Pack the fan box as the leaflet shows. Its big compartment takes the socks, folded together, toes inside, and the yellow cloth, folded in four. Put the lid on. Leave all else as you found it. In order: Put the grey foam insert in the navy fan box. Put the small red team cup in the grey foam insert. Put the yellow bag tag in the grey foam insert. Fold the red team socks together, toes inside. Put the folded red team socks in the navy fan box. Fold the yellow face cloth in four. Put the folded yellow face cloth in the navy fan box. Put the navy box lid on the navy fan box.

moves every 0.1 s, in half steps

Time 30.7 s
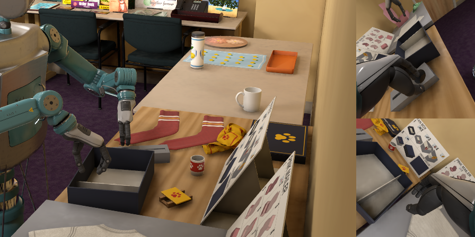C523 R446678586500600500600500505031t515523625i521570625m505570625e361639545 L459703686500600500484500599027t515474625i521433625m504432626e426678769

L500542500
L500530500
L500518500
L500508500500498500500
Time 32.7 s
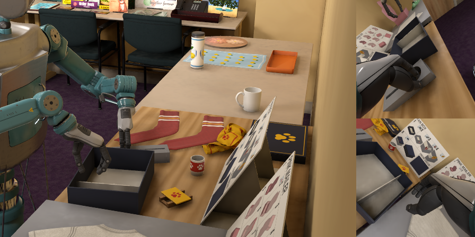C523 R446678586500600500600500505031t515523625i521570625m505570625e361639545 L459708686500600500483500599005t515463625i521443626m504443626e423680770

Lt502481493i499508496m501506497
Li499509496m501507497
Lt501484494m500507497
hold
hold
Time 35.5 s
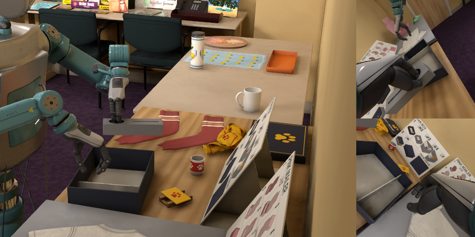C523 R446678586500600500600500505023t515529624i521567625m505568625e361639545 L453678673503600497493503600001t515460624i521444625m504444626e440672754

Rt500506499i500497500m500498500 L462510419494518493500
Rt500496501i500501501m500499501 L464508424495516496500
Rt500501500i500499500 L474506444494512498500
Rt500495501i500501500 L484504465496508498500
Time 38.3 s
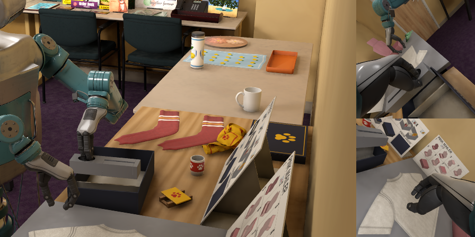C523 R433678541500600500600500492024t515528624i521566625m504566625e344639511 L441680610505600492518507598001t515460624i521444625m504444626e447675695

L500512500499498497500
L499524502499496493500
L499536502498496490500
L499540502498496490500
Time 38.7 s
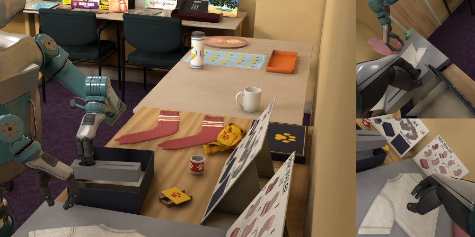C523 R433678541500600500600500492024t515528624i521566625m504566625e344639511 L441685610510599490516508598001t515460624i521444625m504444626e445677697

L499532502
L497522501
L496512500
L496506500501500503500
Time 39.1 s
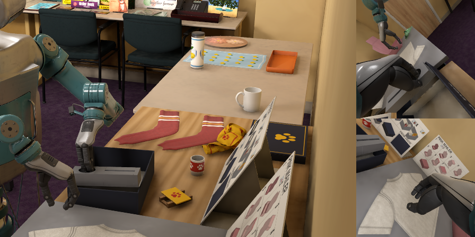C523 R433678541500600500600500492024t515528624i521566625m504566625e344639511 L440689610511599490516508598001t515460624i521444625m504444626e443680699

L497504501500500504500
L502504501500500506500
L503508499501500507500
L503512497501500507500
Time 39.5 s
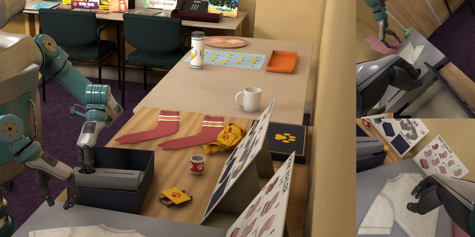C523 R433678541500600500600500492024t515528624i521566625m504566625e344639511 L440691610506599491515508599001t515460624i521444625m504444626e443680700

L504520495t501487496m500507497
L503526497
L503532499
L502534501
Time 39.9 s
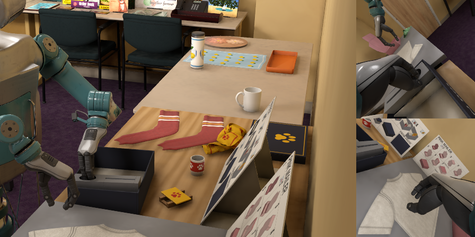C523 R433678541500600500600500492024t515528624i521566625m504566625e344639511 L441696609505599491515508599001t515461625i521444625m503445626e441681701

L502528501
L499520502
hold
hold
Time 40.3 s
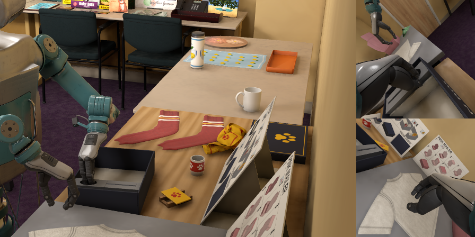C523 R433678541500600500600500492024t515528624i521566625m504566625e344639511 L441700610505599491515508599001t515461625i521444625m503445626e439683702

hold
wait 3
Lt500493498i500505499m501503499
Lt500501500i500501500m500501500
Li500499500m500499500
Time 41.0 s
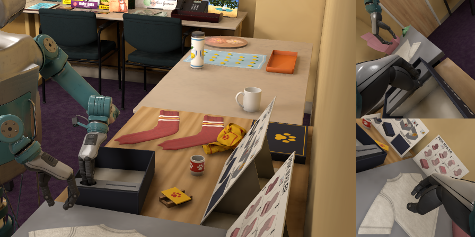C523 R433678541500600500600500492024t515528624i521566625m504566625e344639511 L441700610505599491515508599002t515461625i521444626m504444626e439683702

Lt500502500i500498499m500499499
L500504500t500502500i500498499m500498499
Lt500503500i500498500m500497500
Lt500509500i500493501m500493500
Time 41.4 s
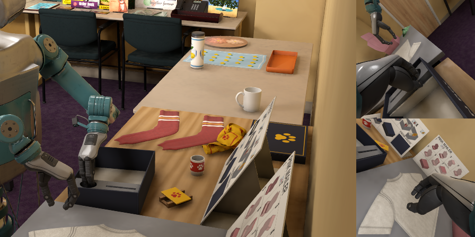C523 R433678541500600500600500492024t515528624i521566625m504566625e344639511 L441700610505599491515508599006t515463625i521441625m503441626e439683702

Lt500510500m500495500
Lt500510500i500497500
Lt500505500i500501500
Lt500499500m501500500
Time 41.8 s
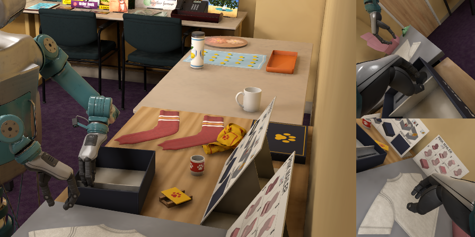C523 R433678541500600500600500492024t515528624i521566625m504566625e344639511 L441700610505599491515508599021t515472624i521436626m503437626e439683702

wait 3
Lt500499500
hold
L500498500
hold
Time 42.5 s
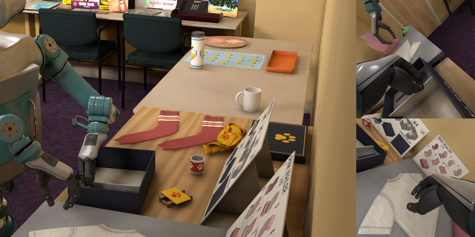C523 R433678541500600500600500492024t515528624i521566625m504566625e344639511 L441700610505599491515508599018t515470624i521437626m504437626e439683702

L500488500
L500476500
L501458498
L500442500
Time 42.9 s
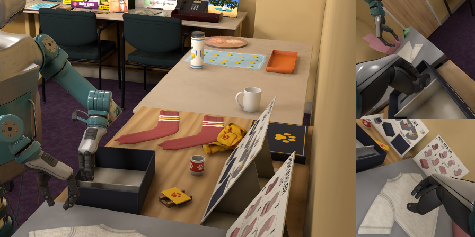C523 R433678541500600500600500492024t515528624i521566625m504566625e344639511 L441694609505599491515508599018t515470624i521437626m504437626e441681701

L500438500
L500450500
L500470500
L500486500
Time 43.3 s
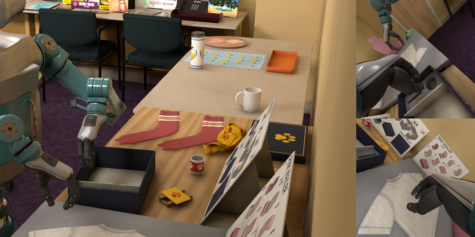C523 R433678541500600500600500492024t515528624i521566625m504566625e344639511 L441685610505599491515508599018t515470624i521437626m504437626e445677697

hold
hold
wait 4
L513502505500496500500t500502500i500498500m500498500
L531502515502492501500
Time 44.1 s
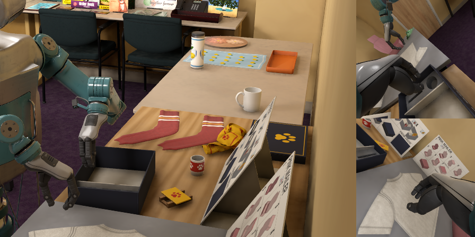C523 R433678541500600500600500492024t515528624i521566625m504566625e344639511 L443685610505599491513508599019t515470624i521436626m504436626e445677698

L555504529501484503500
L576504540501476503500
L589506546501472503500
L595506548501472503500
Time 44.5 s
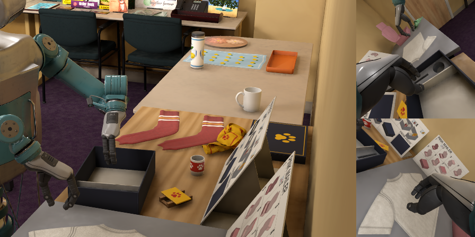C523 R433678541500600500600500492024t515528624i521566625m504566625e344639511 L459686619504600493496507600022t515471624i521435626m504435626e446675706

L596506551503472503500
L596504551503470503500
L597504549502470501500
L597506549502470501500
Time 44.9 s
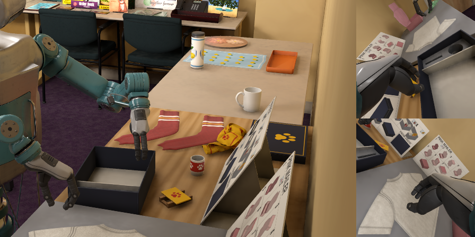C523 R433678541500600500600500492024t515528624i521566625m504566625e344639511 L479687629504600495475505597022t515471624i521435626m504435626e447672713

L597506549502470501500
L597506549503470503500
L594506550503472503500
L596506551502472501500
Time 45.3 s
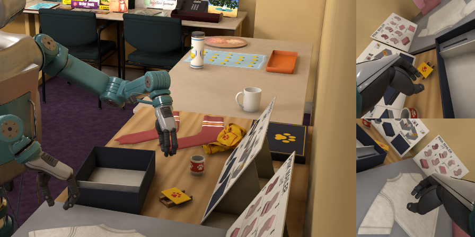C523 R433678541500600500600500492024t515528624i521566625m504566625e344639511 L499688640502600497456503590022t515471624i521435626m504435626e449668715

L597506549502470501500
L595506548504470502500
L591504547504472502500
L586504544502474501500
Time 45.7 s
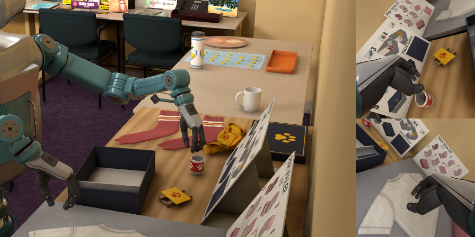C523 R433678541500600500600500492024t515528624i521566625m504566625e344639511 L519689650500600500438500579022t515471624i521435626m504435626e452664713

L566504534502480501500
L543502522500486500500
L520502508
L506500502501498498500
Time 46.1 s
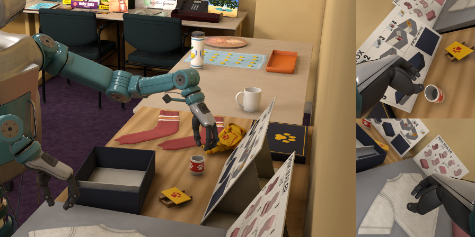C523 R433678541500600500600500492024t515528624i521566625m504566625e344639511 L527690654499600499432500573022t515471624i521435626m504435626e455661711

hold
hold
hold
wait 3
L500512500
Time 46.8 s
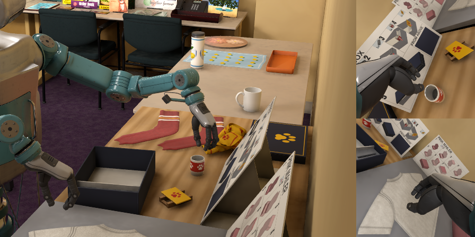C523 R433678541500600500600500492024t515528624i521566625m504566625e344639511 L526690654500600500432500573022t515471624i521435626m504435626e454661711

L500526500
L500544500
L499554502
L499552502
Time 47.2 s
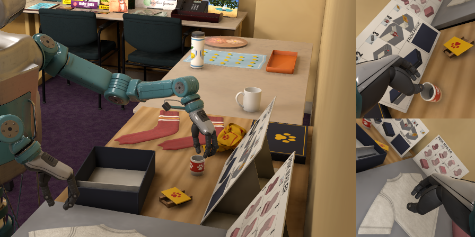C523 R433678541500600500600500492024t515528624i521566625m504566625e344639511 L526698654500600500432500573022t515471624i521435626m504435626e453664711

L500542500
L500528500
L500516500
L500508500
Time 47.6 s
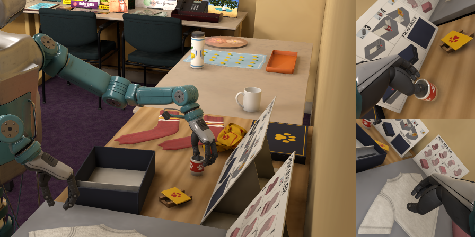C523 R433678541500600500600500492024t515528624i521566625m504566625e344639511 L526704654500600500432500573022t515471624i521435626m504435626e451666710

hold
hold
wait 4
Lt500494500i500506500m500506500
hold
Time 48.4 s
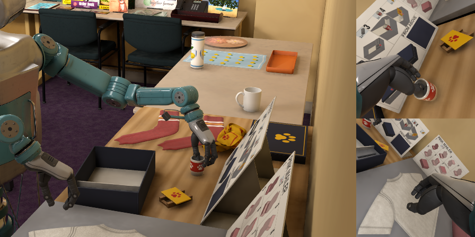C523 R433678541500600500600500492024t515528624i521566625m504566625e344639511 L526705654500600500432500573016t515469625i521438626m504438626e451667710

Lt500494500i500507500m500506500
Lt500495500i500507500m500506500
Lt500495500i500507500m500506500
Lt500495500i500507499m500506499
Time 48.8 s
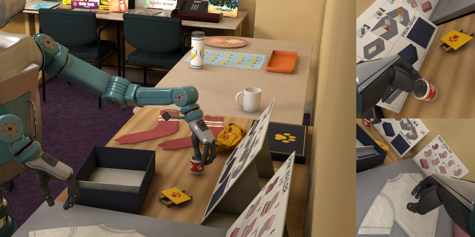C523 R433678541500600500600500492024t515528624i521566625m504566625e344639511 L526705654500600500432500573002t515462625i522446626m504445626e451667710

Lt500495500m500505499
Lt500498499m500501499
Lt501493497i499506498m500501499
Lt501488495i499509496m500503498
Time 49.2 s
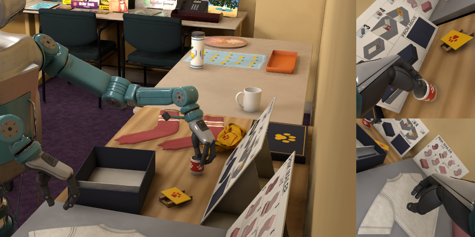C523 R433678541500600500600500492024t515528624i521566625m504566625e344639511 L526705654500600500432500573000t515461624i522448626m504447625e451667710

hold
Li499508497
hold
hold
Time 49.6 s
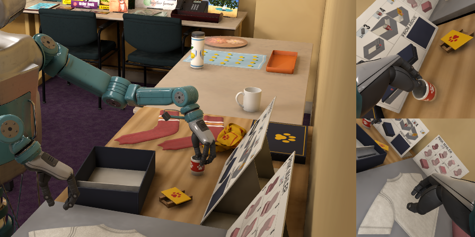C523 R433678541500600500600500492024t515528624i521566625m504566625e344639511 L526705654500600500432500573000t515460624i522448626m504447625e451667710

L500492500
L500480500
L500456500
L500434500
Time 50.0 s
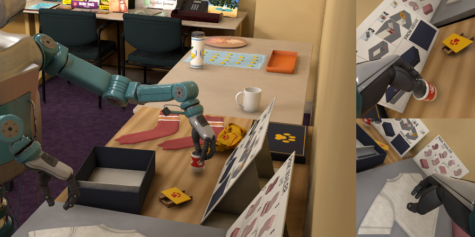C523 R433678541500600500600500492024t515528624i521566625m504566625e344639511 L526699654500600500432500573000t515460624i522448626m504447625e452665711

L500414500
L494406498
L479418487t502488496i498509496m500504498
L461438473500498500500
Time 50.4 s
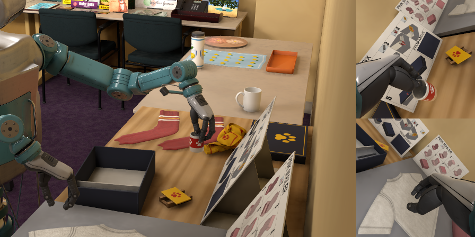C523 R433678541500600500600500492024t515528624i521566625m504566625e344639511 L524681652500600500431500573000t515461624i521449626m504448625e455659711

L440466458
L422488448499498502500
L412500442499498502500
L410502441
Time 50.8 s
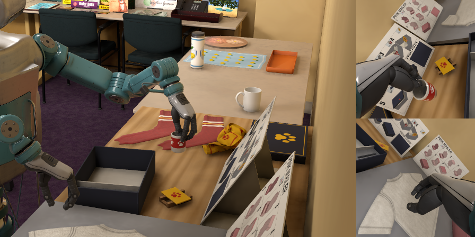C523 R433678541500600500600500492024t515528624i521566625m504566625e344639511 L507678641500600500430501572000t514461624i521448625m504448625e454663711

L411500439500498500500
L411500439
L410500441501498503500
L412502442501498503500
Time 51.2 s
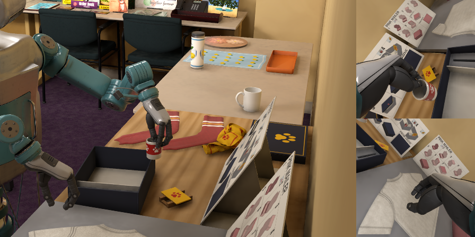C523 R433678541500600500600500492024t515528624i521566625m504566625e344639511 L488679629500600500429500570000t514461624i521448625m504448625e452668706

L412500442500498500500
L412500440500498500500
L412500440499498502500
L410500441499498502500
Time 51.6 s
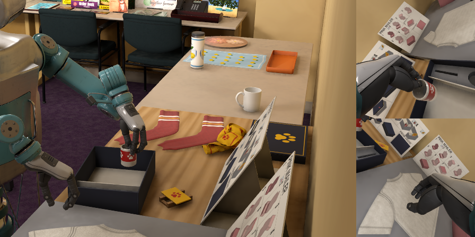C523 R433678541500600500600500492024t515528624i521566625m504566625e344639511 L470679617500600500428500569000t514461624i521448625m504448625e450671695

L410500441500498500500
L412500442502498501500
L414500440e498488436
L421500445499498502500e513468449
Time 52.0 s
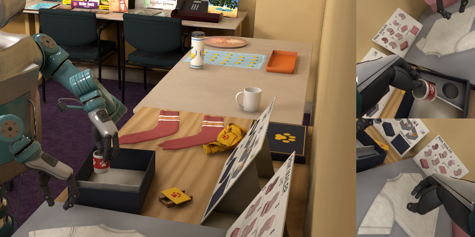C523 R433678541500600500600500492024t515528624i521566625m504566625e344639511 L451679604500600500427500568000t514461624i521448625m504448625e448672681

L441500460e517464464
L461500475e514472478
L481500488500500500500e507484488
hold
